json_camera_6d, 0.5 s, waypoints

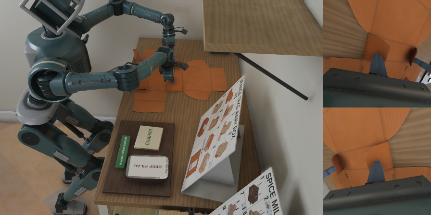R 52 -135 1616, 18 48 86, -5 88 -48, 0. L 61 -262 1759, 16 95 28, -2 29 -96, 0. Base. Camera 968, 1 -77 -63
{"right": {"position": [0.052, -0.135, 1.616], "rotation": [0.982, -0.045, -0.185, -0.050, 0.877, -0.477], "gripper": 0.000}, "left": {"position": [0.061, -0.262, 1.759], "rotation": [0.988, -0.144, -0.063, -0.019, 0.290, -0.957], "gripper": 0.000}, "base": [0.000, 0.000, 0.000]}

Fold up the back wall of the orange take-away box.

{"right": {"position": [0.057, -0.153, 1.557], "rotation": [0.998, 0.024, -0.055, -0.055, 0.724, -0.688], "gripper": 0.040}, "left": {"position": [0.051, -0.315, 1.751], "rotation": [0.961, 0.240, 0.138, -0.030, 0.585, -0.810], "gripper": 0.040}, "base": [0.000, 0.000, 0.000]}
